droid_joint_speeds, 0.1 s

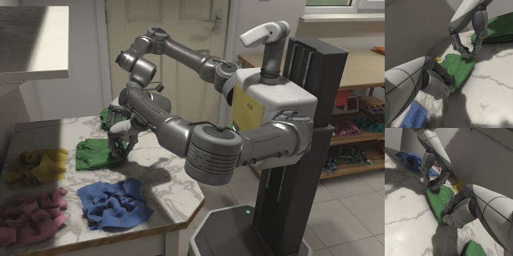R joints 84 76 -69 122 -103 51 -139, 535 -132 854, 10 11 -99, 83 54 14, 4, tips 17 40 134, 25 61 135, 7 60 135, -12 61 131. L joints 96 53 -77 111 -104 56 -127, 548 -9 844, 1 -8 -100, -81 58 -6, 0, tips 18 -46 132, 25 -60 135, 7 -59 134, -11 -56 132. Torso joints 477. Base. Camera 656 927 1457, -30 -82 -49, -95 31 5

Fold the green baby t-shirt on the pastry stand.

[-0.05, 0.09, 0.07, 0.22, -0.37, -0.08, 0.33, 0.92, 0.008, 0.036, 0.001, 0.000, -0.027, -0.003, 0.002, -0.038, 0.001, 0.000, -0.026, 0.000, 0.01, 0.00, 0.00, 0.01, 0.00, 0.01, 0.02, 1.00, 0.000, 0.000, 0.000, 0.000, 0.000, 0.000, 0.000, 0.000, 0.000, 0.000, 0.000, 0.000, 0.000, 0.000, 0.000, 0.00]
